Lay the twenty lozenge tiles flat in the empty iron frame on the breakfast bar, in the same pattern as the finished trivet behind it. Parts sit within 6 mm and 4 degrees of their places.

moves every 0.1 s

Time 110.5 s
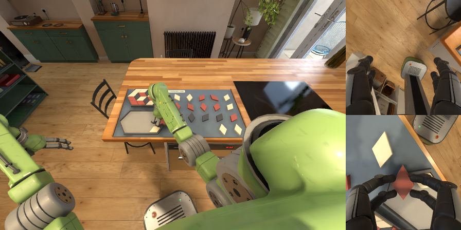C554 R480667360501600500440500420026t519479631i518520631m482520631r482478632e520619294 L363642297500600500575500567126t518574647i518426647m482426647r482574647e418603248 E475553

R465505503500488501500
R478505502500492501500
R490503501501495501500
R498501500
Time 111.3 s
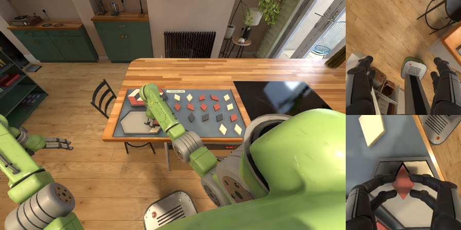C554 R471669361500600500449500414026t519479631i518520631m482520631r482478632e514618298 L363642297500600500575500567126t518574647i518426647m482426647r482574647e418603248 E475553

R500502500
R500505500
R501506499500499501500
R502505498
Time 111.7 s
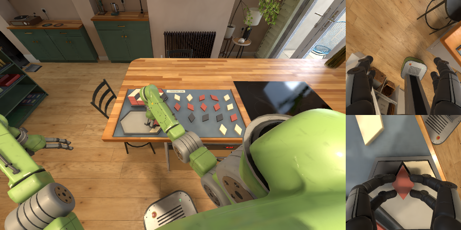C554 R471671361500600500450500413026t519479631i518520631m482520631r482478632e514619298 L363642297500600500575500567126t518574647i518426647m482426647r482574647e418603248 E475553

R503504497
R504503497
hold
hold
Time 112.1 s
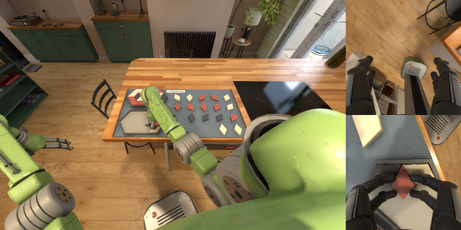C554 R471672360499600500450500413026t519479631i518520631m482520631r482478632e515620297 L363642297500600500575500567126t518574647i518426647m482426647r482574647e418603248 E475553

R501499499
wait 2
Rt500502499i500495498m500495498r500506497
R501498499t500499500i500499500m500499500r500501500
Ri500501500m500501500r500499500
R501497499t500498500i500502500m500502500r500498500
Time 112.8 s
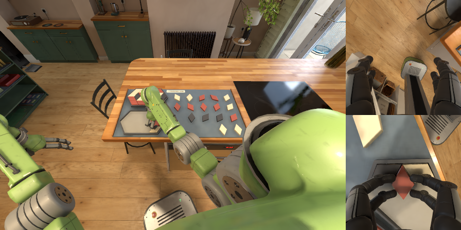C554 R471672360499600500450500413026t519478631i518520631m482521631r482478632e515620297 L363642297500600500575500567126t518574647i518426647m482426647r482574647e418603248 E475553

R501491499t500497500i500503500m500503500r500497500
R503486499500501500500t500493500i500508500m500508500r500493499
R513487498500504500500t500492500i500509500m500509500r500492499
R524490497500508500500
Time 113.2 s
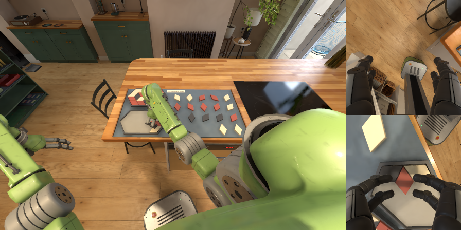C554 R475667360499600500446500416042t519471631i518528631m482528631r482471631e516619296 L363642297500600500575500567126t518574647i518426647m482426647r482574647e418603248 E475553

R537493496500511500500m500504499
R547495496500513499500
R551497496500514499500t499500500
R551498495499514500500
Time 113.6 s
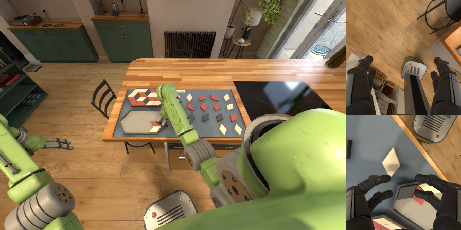C554 R494665358499600501431500428046t519469631i518531631m482531630r482469631e524621290 L363642297500600500575500567126t518574647i518426647m482426647r482574647e417603248 E475553

R550499495499514500500
R550500495500514499500
R550500495500514499500
R551500495499514499500
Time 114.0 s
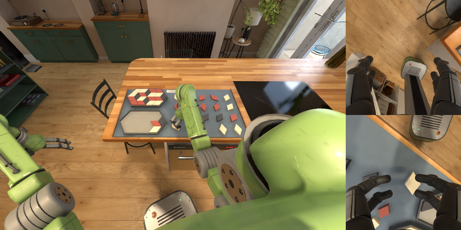C554 R515665357499600501417500444046t518469631i518531631m482531630r482469631e533622284 L363642297500600500575500567126t518574647i518426647m482426647r482574647e417603248 E475553

R550500495499514499500
R550500496500514499500
R551500495500513499500
R551500495500513499500
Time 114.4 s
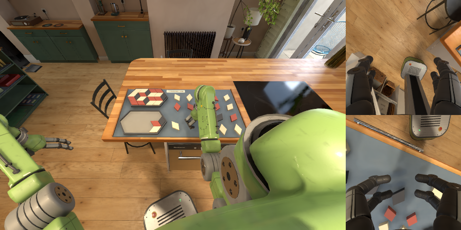C554 R537665355499600500407500462046t518469631i518531631m482531630r482469631e538623280 L363642297500600500575500567126t518574647i518426647m482426647r482574647e417603248 E475553

R550500495500514499500
R550500495499514499500
R550502495499514500500e510497503
R549504496500514500500e511499504
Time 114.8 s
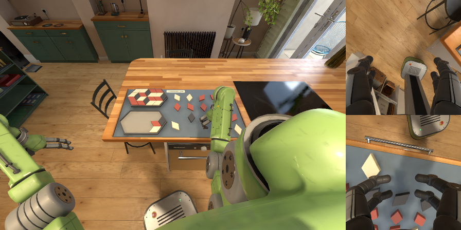C554 R559666353499600500401499483046t518469631i518531631m482531630r482469631e543623280 L363642297500600500575500567126t518574647i518426647m482426647r482574647e417603248 E475553

R550507496500514499500e511502504
R548511495500513499500e512503505
R537512496500511499500
R524512497500508499500
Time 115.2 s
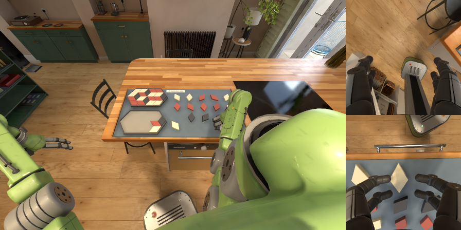C554 R577670352499600500400499501046t518469631i518531631m482531630r482469631e547623282 L363642297500600500575500567126t518574647i518426647m482426647r482574647e417602248 E475553

R512508498500505499500
hold
R500500499
hold
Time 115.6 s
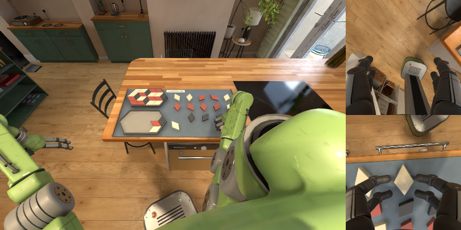C554 R579672351500600499400500504046t518469631i518531631m482531630r482469631e548624283 L363642297500600500575500567126t518574647i518426647m482426647r482574647e417602248 E475553

hold
R500508500501499500500t500501500i500497500m500497500r500503500
R500515501501498500500t500504500i500495500m500495500r500505500
R500511500500498500500i500495500r500505500
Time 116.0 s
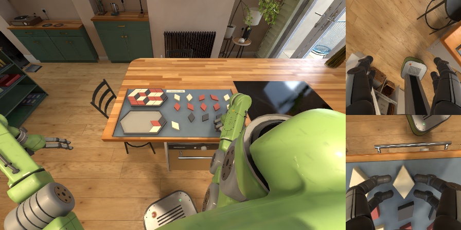C554 R578676352500600500400500502040t518471631i518528631m482528630r482472631e548626282 L363642297500600500575500567126t518574647i518426647m482426647r482574647e417602248 E475553

Rt500506500i500495500m500495500r500505500
R500500499i500495500m500495501r500505500
Ri500495500m500495501r500505500
Rt500502500i500495500m500495500r500505500
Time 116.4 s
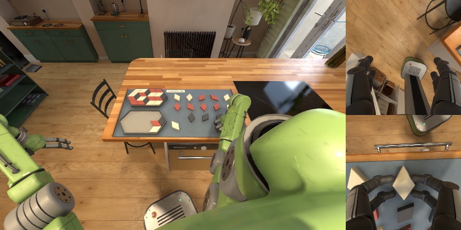C554 R579676352500600500400500501030t518476631i518522631m482522631r482477631e548626282 L363642297500600500575500567126t518574647i518426647m482426647r482574647e417602248 E475553

Rt500503500i500495500m500494500r500505500
Rt500503500i500495500m500494500r500505500
Rt500504500i500500499m500500499r500501500
Rt500500499i500497498m500497498r500503498
Rt500502498i500494497m500494497r500506497
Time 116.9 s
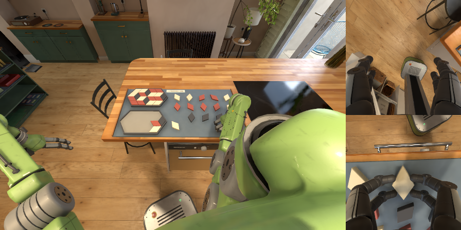C554 R579676352500600500400500501026t518478631i518521631m482521631r482479631e548626282 L363642297500600500575500567126t518574647i518426647m482426647r482574647e417602248 E475553

R500498499t500503498i500490496m500490496r500509496
R500494499t500504498
R501489499i500491496
R499485499500501500500
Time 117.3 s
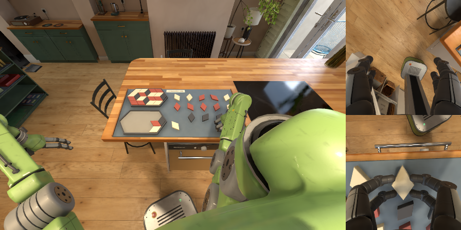C554 R579674352500600500400500501026t518478631i518520631m482520631r482478631e548625282 L363642297500600500575500567126t518574647i518426647m482426647r482574647e417602248 E475553

R489483501500504500500
R477481504500507500500t500505497i500490496m500490495r500511495
R465484506500510500500
R455488507500513500500
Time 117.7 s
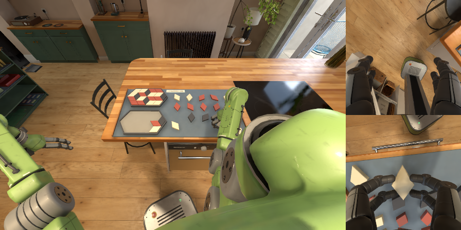C554 R569667354500600500401500511026t518477631i518520631m482520631r482478631e546623283 L363642297500600500575500567126t518574647i518426647m482426647r482574647e417602248 E475553

R451492508500514500500
R450495508500513501500
R451498508500513501500
R451499508500514501500
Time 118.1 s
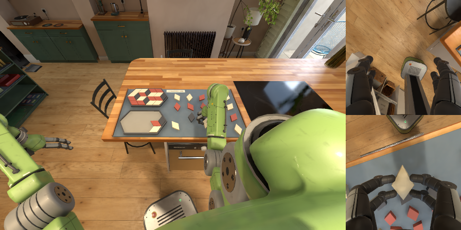C554 R548665357501600500405501531026t518477631i518520631m482520631r482478631e541624284 L363642297500600500575500567126t518574647i518426647m482426647r482574647e417602248 E475553

R451499509500513501500e488499509
R452500509500513501500e488497510
R452499508501513501500
R451499508500513501500
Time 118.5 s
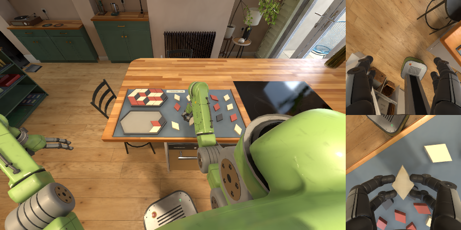C554 R526665361501600500413501550026t518477631i518520631m482520631r482478631e535625288 L363642297500600500575500567126t518574647i518426647m482426647r482574647e417603248 E475553

R451499509500514501500
R451499509501514501500
R452499508501513501500
R452499508500513501500
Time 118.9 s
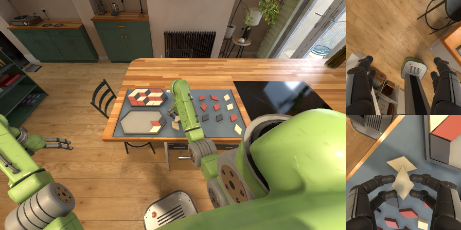C554 R505665365501600500425501567026t518477631i518520631m482520631r482478631e527625295 L363642297500600500575500567126t518574647i518426647m482426647r482574647e417603248 E475553

R452500508500513501500
R452501509501513501500
R452503509501513501500
R454504508501513501500
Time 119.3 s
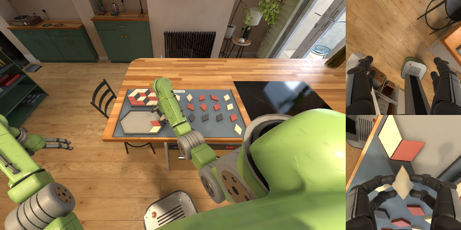C554 R483666369501600499440501580026t518477631i518520631m482520631r482478631e517624303 L363642297500600500575500567126t518574647i518426647m482426647r482574647e418603248 E475553

R465505506501511501500
R478505504501508501500
R490503502500504501500
R498500500500502501500
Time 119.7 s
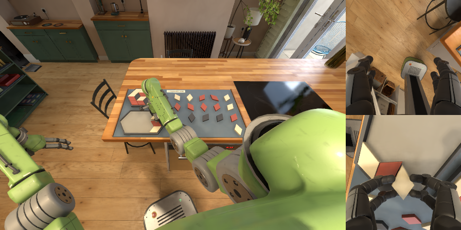C554 R472669371501600499450501587026t518477631i518520631m482520631r482478631e511623307 L363642297500600500575500567126t518574647i518426647m482426647r482574647e418603247 E475553

R501499500
hold
hold
hold
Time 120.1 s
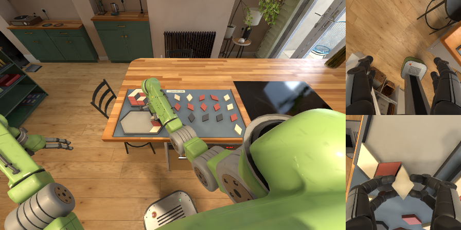C554 R471669372500600500451500587026t518477631i518520631m482520631r482478631e511623307 L363642297500600500575500567126t518574647i518426647m482426647r482574647e418603248 E475553

R501503500
R501506500
R501507500
R502506499
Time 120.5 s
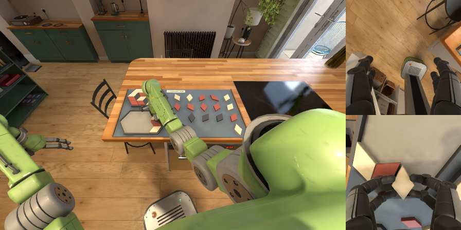C554 R471671372500600500451500587026t518477631i518520631m482520631r482478631e511624307 L363642297500600500575500567126t518574647i518426647m482426647r482574647e418603248 E475553

R502504498
R502502498
R502501498
hold
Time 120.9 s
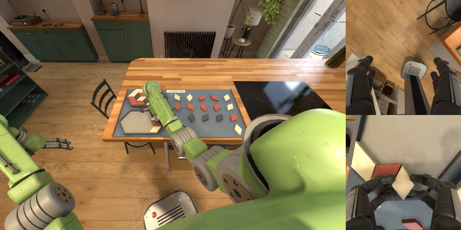C554 R472673371500600500451500587026t518478631i518520631m482520631r482478631e511625307 L363642297500600500575500567126t518574647i518426647m482426647r482574647e418603248 E475553

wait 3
Rt500503499i500495498m500495498r500506498
R501498499t500501500i500499500m500499500r500501500
Rt500499500i500501500m500501500r500499500
R501497500t500498500i500502500m500502500r500498500
R501491500t500497500i500503500m500503500r500497500
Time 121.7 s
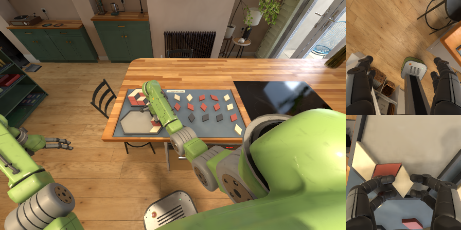C554 R472672371500600500451500587029t518476631i518521631m482521632r482477631e511625307 L363642297500600500575500567126t518574647i518426647m482426647r482574647e418603248 E475553

R503485499500499500500t500493500i500508500m500508500r500493500
R513486497500497500500t500492501i500510499m500510499r500492499
R524489495500494500500t500494500i500508499m500508499
R538492493500491500500t500498500m500504499
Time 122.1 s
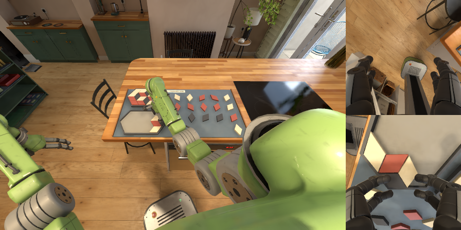C554 R479666370500600500445500584046t518469631i518530631m482531631r482470631e514624305 L363642297500600500575500567126t518574647i518426647m482426647r482574647e418603248 E475553

R547494492500489500500
R552497492500489500500
R552498492499489499500
R551499492499489499500
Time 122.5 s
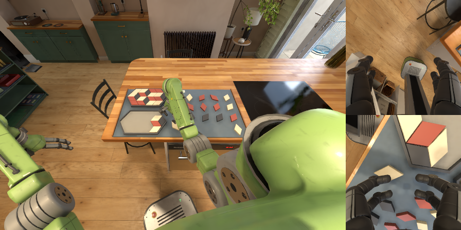C554 R500665367500600500432500574046t518469631i518531631m482531631r482469631e524626299 L363642297500600500575500567126t518574647i518426647m482426647r482574647e417603248 E475553

R551500491500489499500
R551500491500488499500
R551500491499488499500
R552500491499489499500
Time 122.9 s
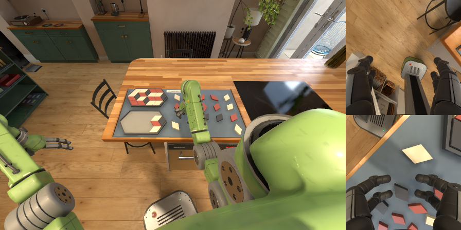C554 R522665364500600500420500561046t518469631i518531631m482531631r482469631e533627292 L363642297500600500575500567126t518574647i518426647m482426647r482574647e417603248 E475553

R552500492500489500500
R551500492500489500500
R551500491500489499500
R551500491500489499500
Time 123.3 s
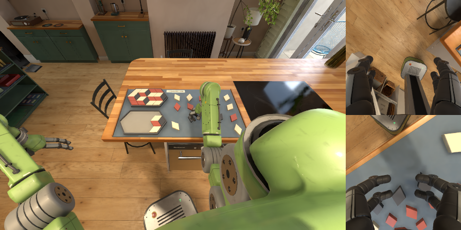C554 R544665360499600500411499546046t518469631i518531631m482531631r482469631e540626287 L363642297500600500575500567126t518574647i518426647m482426647r482574647e417603248 E475553

R550500492500489499500
R551500492500488499500
R551500491499488499500
R551500491500489499500
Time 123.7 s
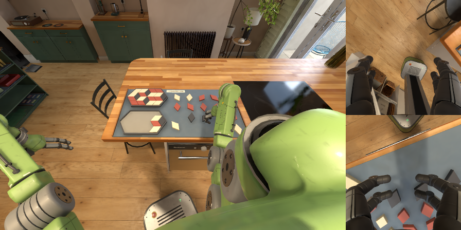C554 R566665357499600500405499530046t518469631i518531631m482531631r482469631e545624286 L363642297500600500575500567126t518574647i518426647m482426647r482574647e417603248 E475553

R551500491500489499500
R550501492500489499500
R550503492500489499500
R551508491500489499500
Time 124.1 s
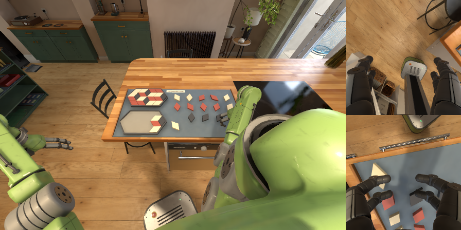C554 R588667354499600500401499514046t518469631i518531631m482531631r482469631e552622287 L363642297500600500575500567126t518574647i518426647m482426647r482574647e417603248 E475553

R548511491500489499500
R537512493500491499500
R524512496500494499500
R511508497501497499500
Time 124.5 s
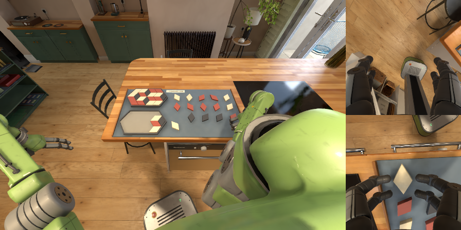C554 R602672351499600499400499502046t518469631i518531631m482531631r482469631e558622290 L362642297500600500575500567126t518574647i518426647m482426647r482574647e417603248 E475553

R503503498
R500499499500499499500
hold
R500499499500500500500
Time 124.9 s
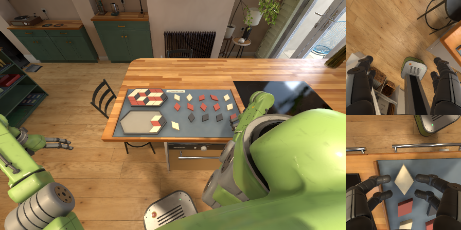C554 R603672351500600500400500501046t518469631i518531631m482531631r482469631e559622290 L363642297500600500575500567126t518574647i518426647m482426647r482574647e417603248 E475553

hold
R500501499t500501500i500497500m500497500r500503500
R500508500t500503500i500495500m500495500r500505500e499496499 Le500501501
R500514500i500495500
